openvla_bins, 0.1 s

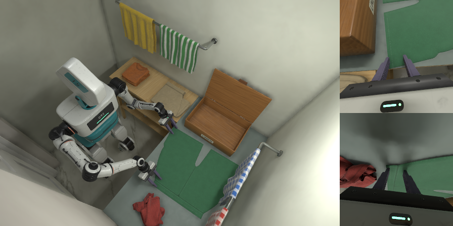R -87 487 1433, 44 70 56, 55 -70 45, 49. L 33 138 1645, 44 70 56, -55 71 -44, 49. Base. Camera 2303, 5 -51 -86

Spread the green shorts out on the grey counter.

128 128 128 128 128 128 97 128 128 129 128 128 128 98 128 128 128
